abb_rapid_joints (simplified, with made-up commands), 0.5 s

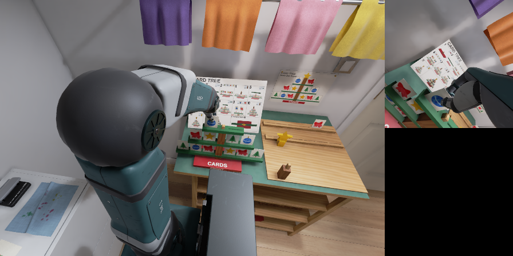R joints 102 -2 130 10 -20, -33 -447 1134, -23 -7 -97, 7 -100 6, 0, tips 15 41 124, 21 52 125, 5 52 125. Torso joints 699. Base. Head -80 47. Camera -46 94 1650, 12 -67 -73, -98 -17 0
MoveAbsJ [102.0,-2.2,130.3,9.5,-20.0], v10, fine, tool0;
g_MoveTo 0.0;
Set_thumb [14.8,41.2,123.9];
Set_index [20.7,52.0,125.2];
Set_middle [4.7,52.3,125.2];
Set_torso [698.7];
Set_base [0.0,0.0,0.0];
Set_head [-80.0,47.0];

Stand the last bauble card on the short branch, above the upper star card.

g_MoveTo 19.8;
Set_thumb [14.7,28.8,124.2];
Set_index [20.9,65.4,125.5];
Set_middle [4.6,64.7,125.3];
